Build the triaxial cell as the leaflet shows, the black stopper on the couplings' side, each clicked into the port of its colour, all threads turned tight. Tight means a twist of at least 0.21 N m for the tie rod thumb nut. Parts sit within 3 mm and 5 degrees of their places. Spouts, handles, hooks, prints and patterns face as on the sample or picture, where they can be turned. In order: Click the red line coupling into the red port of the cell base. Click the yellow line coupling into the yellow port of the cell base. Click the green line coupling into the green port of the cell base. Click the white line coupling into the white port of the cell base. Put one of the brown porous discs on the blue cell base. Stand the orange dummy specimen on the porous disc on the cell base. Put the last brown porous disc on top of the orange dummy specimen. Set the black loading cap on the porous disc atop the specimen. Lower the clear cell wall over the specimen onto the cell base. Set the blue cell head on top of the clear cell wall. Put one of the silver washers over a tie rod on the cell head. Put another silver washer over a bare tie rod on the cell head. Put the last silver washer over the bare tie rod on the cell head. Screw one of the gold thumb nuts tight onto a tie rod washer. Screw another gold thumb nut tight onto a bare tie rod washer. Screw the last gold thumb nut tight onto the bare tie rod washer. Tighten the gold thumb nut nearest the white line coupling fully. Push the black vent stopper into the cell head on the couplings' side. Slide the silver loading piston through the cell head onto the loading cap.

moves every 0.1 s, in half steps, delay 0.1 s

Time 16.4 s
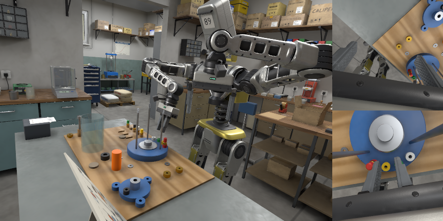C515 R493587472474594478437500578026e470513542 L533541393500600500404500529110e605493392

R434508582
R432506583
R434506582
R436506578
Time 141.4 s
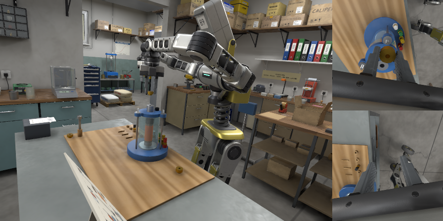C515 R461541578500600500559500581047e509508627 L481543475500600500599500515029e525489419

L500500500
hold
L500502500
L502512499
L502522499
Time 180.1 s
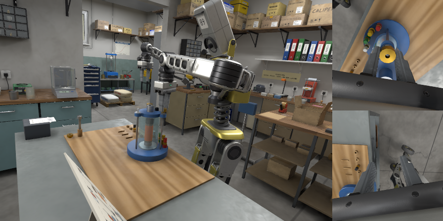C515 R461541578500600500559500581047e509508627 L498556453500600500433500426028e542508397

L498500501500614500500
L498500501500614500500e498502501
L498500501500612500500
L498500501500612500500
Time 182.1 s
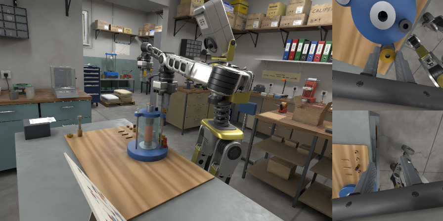C515 R461541578500600500559500581047e509508627 L498556453500600500564500577038e542512397

L500500500500418500500
L500500500500396500500
L500500500500390500500
L500500500500388500500
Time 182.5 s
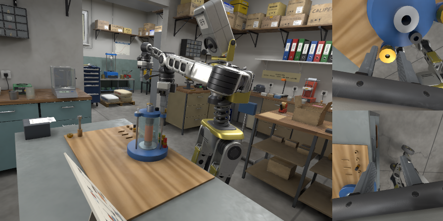C515 R461541578500600500559500581047e509508627 L498556453500600500499500600037e542512397

L500500500500388500500e502494499
L500500500500388500500
L500500500500388500500
L500500500500386500500e503490498
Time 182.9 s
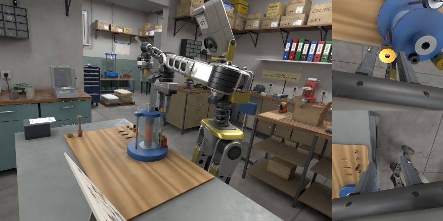C515 R461541578500600500559500581047e509508627 L498556453500600500426500567037e542511397

L500500500500388500500
L500500500500388500500
L500500500500388500500
L499500498500388500500
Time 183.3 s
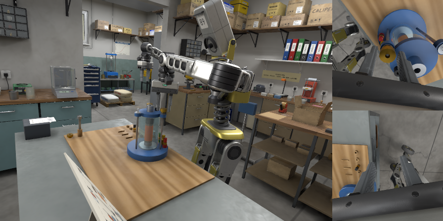C515 R461541578500600500559500581047e509508627 L498556453500600500400500490037e542510397

L500500500500388500500e501488502
L500500500498388501500
L500500500498388501500
L500500500500388500500
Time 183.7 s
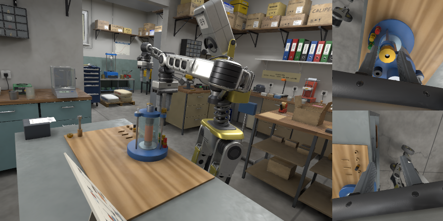C515 R461541578500600500559500581047e509508627 L498556453500600500440500420037e542508397

L500500500500388500500
L500500500500388500500e501488502
L500500500500388500500
L500500500500388500500
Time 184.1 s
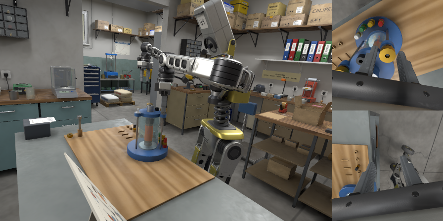C515 R461541578500600500559500581047e509508627 L498556453500600500519500402037e543506397

L500500500500388500500
L500500500500388500500
L500500500500388500500
L500500500500388500500e503488501
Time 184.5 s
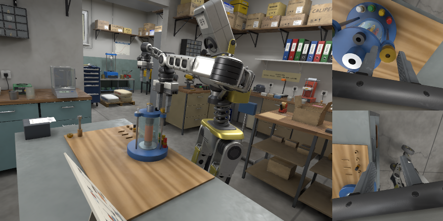C515 R461541578500600500559500581047e509508627 L498556453500600500585500448037e543506397

L500500500500388500500
L500500500500390500500
L500500500500400500500
L500500500500438500500
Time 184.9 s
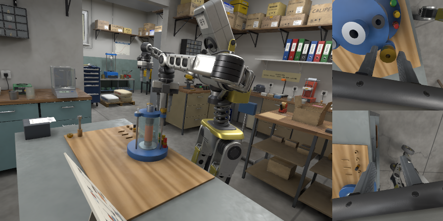C515 R461541578500600500559500581047e509508627 L498557453500600500597500524037e543504397

hold
hold
L500500500500500500500
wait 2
L500500500500544500482
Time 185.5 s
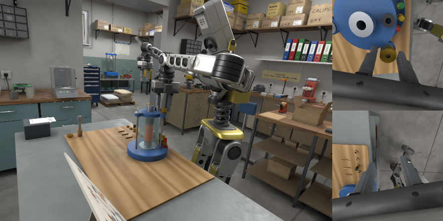C515 R461541578500600500559500581047e509508627 L498557453500600500594500534037e543504397

L500500500500586500500e500500500
L500500500500606500500
L500500500500610500500
L500500500500612500500
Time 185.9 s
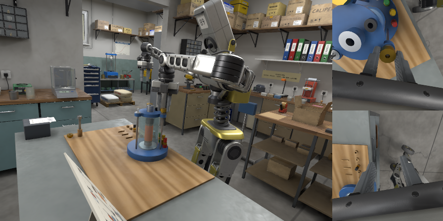C515 R461541578500600500559500581047e509508627 L498557453500600500593500464029e543505397

L500500500500612500500
L500500500500612500500e498504501
L500500500500612500500
L500500500500612500500
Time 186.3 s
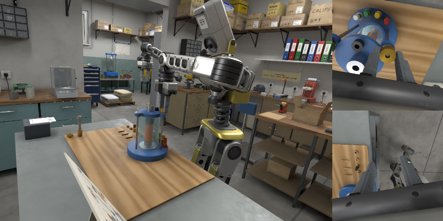C515 R461541578500600500559500581047e509508627 L498557453500600500536500407029e543506397

L500500500500612500500
L500500500500614500500e498502501
L500500500500614500500
L500500500500612500500
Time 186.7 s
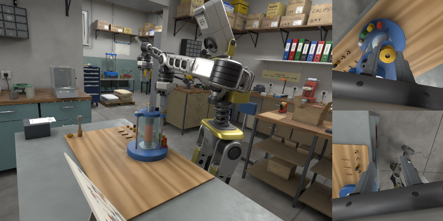C515 R461541578500600500559500581047e509508627 L498557453500600500455500411029e542508397

L500500500500612500500
L500500500500612500500
L500500500500612500500e498504501
L500500500500612500500
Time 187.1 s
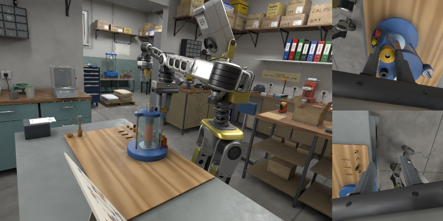C515 R461541578500600500559500581047e509508627 L498557453500600500404500473029e542510397

L500500500500612500500
L500500500500612500500
L500500500500612500500e500502500
L500500500500612500500
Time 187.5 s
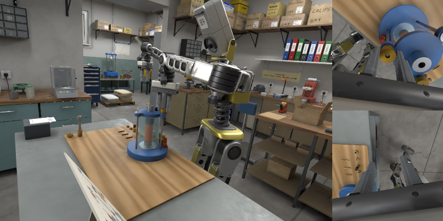C515 R461541578500600500559500581047e509508627 L498557453500600500415500552029e542511397

L500500500500612500500
L500500500500612500500
L500500500500612500500
L500500500500614500500e500500500
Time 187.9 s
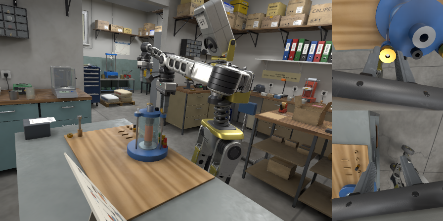C515 R461541578500600500559500581047e509508627 L498557453500600500481500598029e542513397

L500500500500612500500
L500500500500608500500
L500500500500600500500
L500500500500564500500
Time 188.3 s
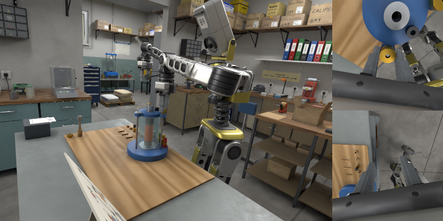C515 R461541578500600500559500581047e509508627 L498557453500600500556500583029e542513397

hold
hold
hold
L500500500500456500510
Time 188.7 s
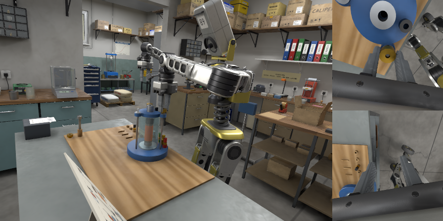C515 R461541578500600500559500581047e509508627 L498557453500600500565500576029e542513397

L500500500500412500508e502492499
L500500500500394500500
L500500500500390500500
L498500501500388500500
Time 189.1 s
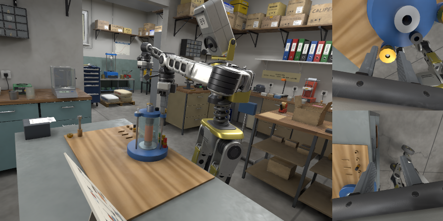C515 R461541578500600500559500581047e509507627 L498557453500600500499500600037e542512397

L498500501500388500500e502490499
L500500500500388500500
L502500499500388500500
L500500500500388500500
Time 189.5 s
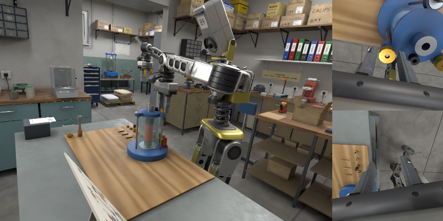C515 R461541578500600500559500581047e509508627 L498557454500600500425500566037e542511397

L500500500500388500500
L500500500500388500500e503490498
L500500500500388500500
L500500500500388500500
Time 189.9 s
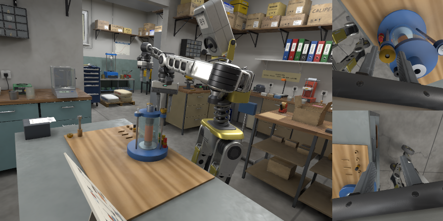C515 R461541578500600500559500581047e509508627 L498557453500600500401500490037e542510397

L500500500500388500500
L500500500500388500500
L500500500500388500500e505490497
L500500500500388500500
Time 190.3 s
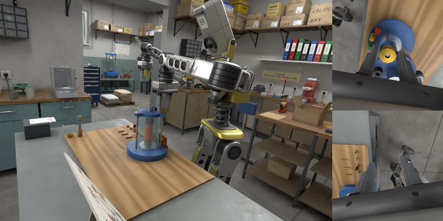C515 R461541578500600500559500581047e509508627 L498557453500600500441500420037e542509397

L500500500500388500500
L500500500500388500500
L500500500498388501500
L500500500498388501500e501486502
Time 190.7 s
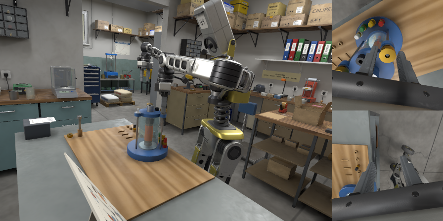C515 R461541578500600500559500581047e509508627 L498557453500600500519500402037e542508397

L500500500500388500500
L500500500500388500500
L500500500500388500500
L500500500500388500500
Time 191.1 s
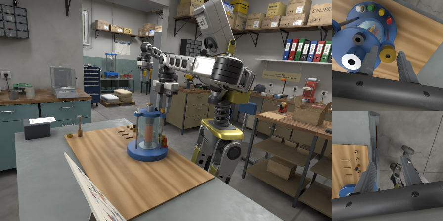C515 R461541578500600500559500581047e509508627 L498557453500600500585500448037e543506397

L500500500500388500500e503486501
L500500500500390500500
L500500500500400500500
L500500500500438500500
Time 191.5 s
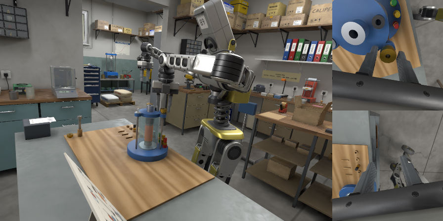C515 R461541578500600500559500581047e509508627 L498557453500600500597500524037e543504397

hold
hold
L500500500500500500500
hold
L500500500500508500482
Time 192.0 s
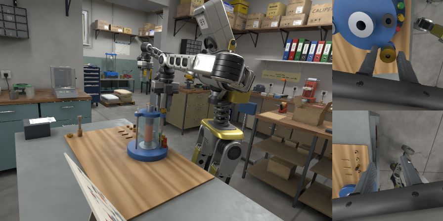C515 R461541578500600500559500581047e509508627 L498557453500600500594500534037e543503397

L500500500500544500500
L500500500500582500500
L500500500500604500500
L500500500500610500500
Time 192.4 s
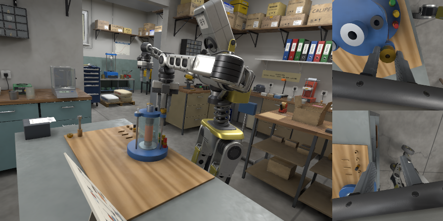C515 R461541578500600500559500581047e509508627 L498557453500600500599500484029e543505397

L500500500500612500500e498504501
L500500500500612500500
L500500500500612500500
L500500500500612500500
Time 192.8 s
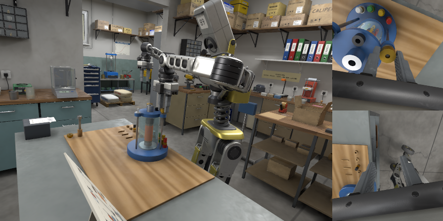C515 R461541578500600500559500581047e509508627 L498557453500600500555500416029e543506397

L500500500500612500500
L500500500500612500500e498504501
L500500500500612500500
L500500500500612500500
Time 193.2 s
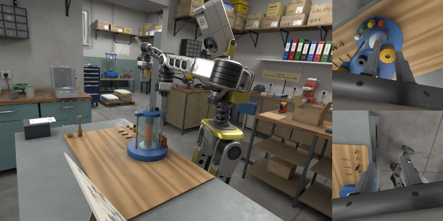C515 R461541578500600500559500581047e509508627 L498557453500600500475500403029e543508397

L500500500500612500500
L500500500500612500500e500500500
L500500500500612500500
L500500500500612500500
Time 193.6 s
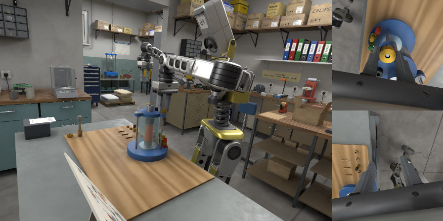C515 R461541578500600500559500581047e509508627 L498557453500600500412500453029e542509397

L500500500500614500500
L500500500500614500500
L500500500500612500500e498504501
L500500500500612500500
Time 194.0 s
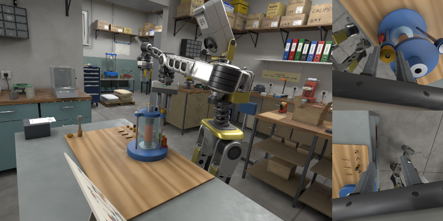C515 R461541578500600500559500581047e509508627 L498557453500600500406500533029e542511397

L500500500500612500500
L500500500500612500500
L500500500500612500500e500500500
L500500500500612500500
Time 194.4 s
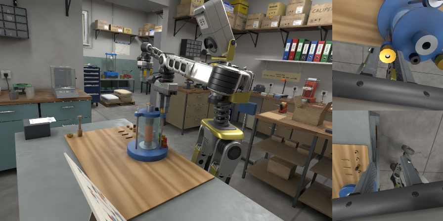C515 R461541578500600500559500581047e509508627 L498557453500600500461500592029e542512397

L500500500500612500500
L500500500500612500500
L500500500500610500500
L500500500500600500500e500502500
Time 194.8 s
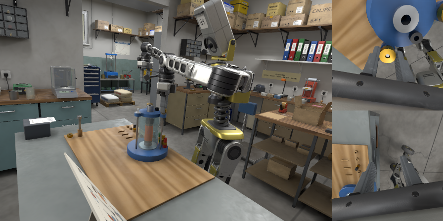C515 R461541578500600500559500581047e509508627 L498557453500600500541500591029e541513397

L500500500500562500500
L500500500500522500500
hold
hold
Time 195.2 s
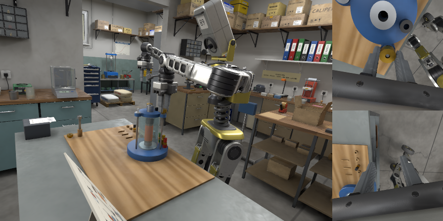C515 R461541578500600500559500581047e509508627 L498557453500600500564500577029e542513397

L500500500500458500510
L500500500500414500508
L498500501500392500500
L498500501500390500500e502488499
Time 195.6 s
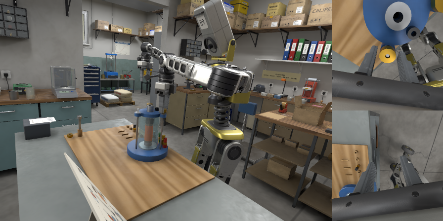C515 R461541578500600500559500581047e509508627 L498557454500600500519500598037e541513397

L500500500500388500500
L502500499500388500500
L502500499500388500500
L500500500500388500500
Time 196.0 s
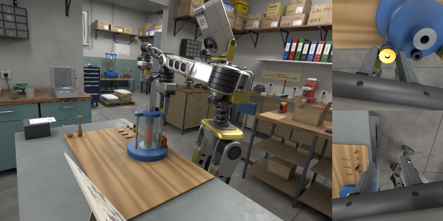C515 R461541578500600500559500581047e509508627 L498557453500600500440500580037e542511397

L500500500500388500500
L500500500500388500500e503490498
L500500500500388500500
L500500500500388500500
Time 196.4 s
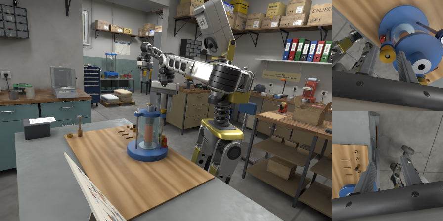C515 R461541578500600500559500581047e509508627 L498557453500600500401500510037e542510397

L500500500500388500500
L500500500500388500500
L500500500500388500500e501488502
L500500500498388501500
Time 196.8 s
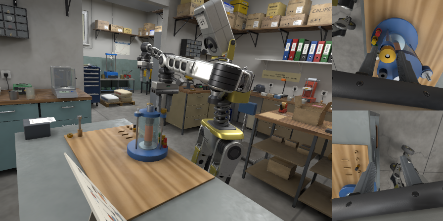C515 R461541578500600500559500581047e509508627 L498557453500600500425500433037e542509397

L500500500498388501500
L500500500500388500500
L498500501500388500500
L500500500500388500500e501488502
